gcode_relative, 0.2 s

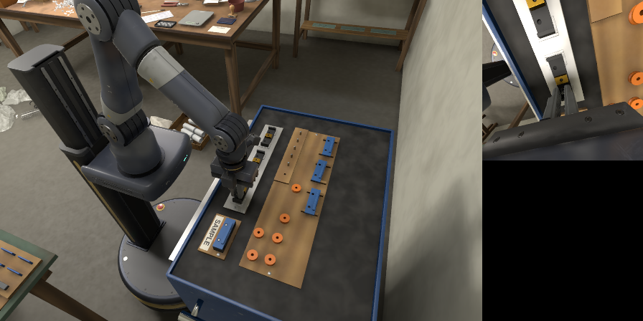R 450 -59 28, 0 0 -100, 100 0 0, 10. Base. Camera 679 -470 678, -30 60 -74, 92 38 -7

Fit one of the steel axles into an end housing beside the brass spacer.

G91 G1 X0.3 Y0.2 Z0.1 A0.0 B0.0 C0.0 S18.3
